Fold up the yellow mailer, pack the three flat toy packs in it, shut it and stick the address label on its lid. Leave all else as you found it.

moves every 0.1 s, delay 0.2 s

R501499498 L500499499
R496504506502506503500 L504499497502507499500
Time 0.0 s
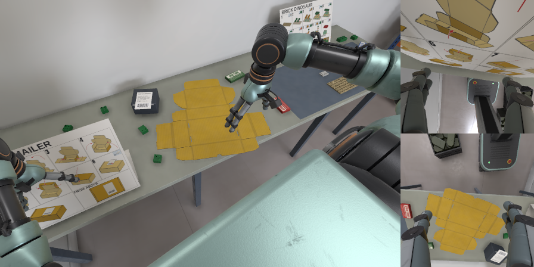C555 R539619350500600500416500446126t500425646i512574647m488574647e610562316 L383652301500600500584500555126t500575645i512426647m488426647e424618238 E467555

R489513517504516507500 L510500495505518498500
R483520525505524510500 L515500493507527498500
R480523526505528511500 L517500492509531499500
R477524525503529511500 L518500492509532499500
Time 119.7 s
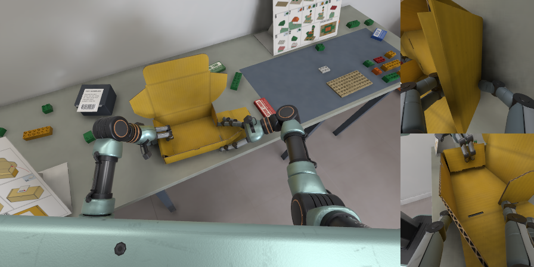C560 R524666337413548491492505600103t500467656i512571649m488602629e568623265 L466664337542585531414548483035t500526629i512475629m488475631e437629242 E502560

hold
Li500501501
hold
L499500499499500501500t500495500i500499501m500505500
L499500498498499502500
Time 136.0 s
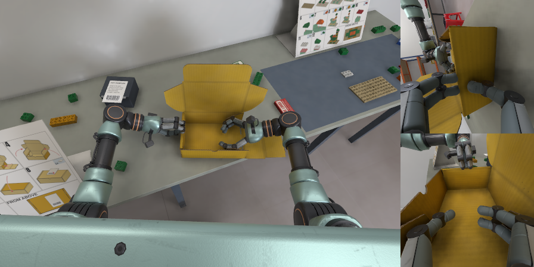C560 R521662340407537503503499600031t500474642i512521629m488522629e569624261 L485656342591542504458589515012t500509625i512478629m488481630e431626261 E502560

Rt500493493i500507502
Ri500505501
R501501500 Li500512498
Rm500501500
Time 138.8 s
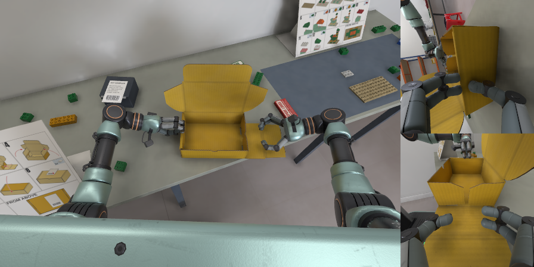C560 R557660340409542502499494600046t500468630i512531630m488531631e590617264 L485655342591542504458589515012t500511626i512481630m488483630e431626261 E502560

R517495506512495491500 Lt500505502m500503500
R515497504514489488500 Li500510500m500506500
R509499502514486487500 Lt500502501i500513500m500508500
R503501501508491492500 Li500515499m500510499
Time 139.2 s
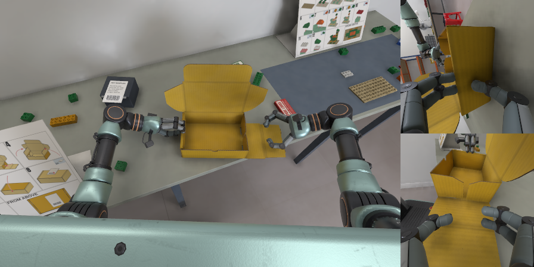C560 R563659342416555501485476596046t500468630i512531630m488531631e593615266 L484657343590542504457589514024t500517629i512474631m488477631e431626261 E502560

Li500518498m500512498
R500500500500499500500 Li500519497m500513498
Li500521496m500514497
Li500522496m500514497
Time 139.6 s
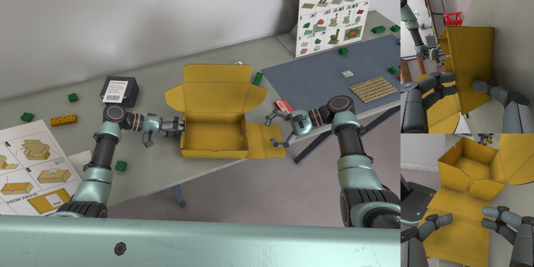C560 R564659342419558499479473594046t500468630i512531630m488531631e593615267 L484657343591542504458589514024t500517630i512475632m488478632e431626261 E502560

Li500522495m500514497
L501516497i500523495m500514497
L500501501500500500500i500523494m500514496
Li500524493
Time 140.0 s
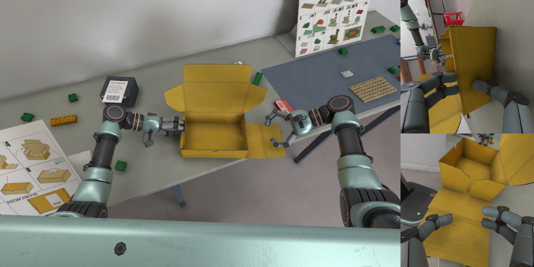C560 R564659342419558499479472594046t500468630i512531630m488531631e593615267 L484656343591542504458590514020t500517630i512479632m488482631e431626262 E502560

Lm500511496
Li500518492
Lt500499500m500507496
hold
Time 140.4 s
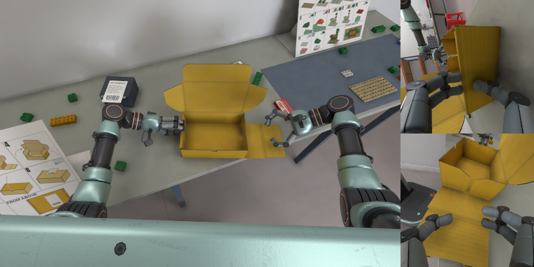C560 R564659342419558499479473594046t500468630i512531630m488531631e593615267 L484654343591541504459590515015t500518629i512485632m488487631e430626261 E502560

L499510500t500498500i500516491m500506496
R500501501502498498500 L499518499499500502500m500505496
R501502501504495496500 L499525498498499504500m500505496
R503502501510488490500 L498525497t500499501m500506496
R505503500515482485500 Li500519492
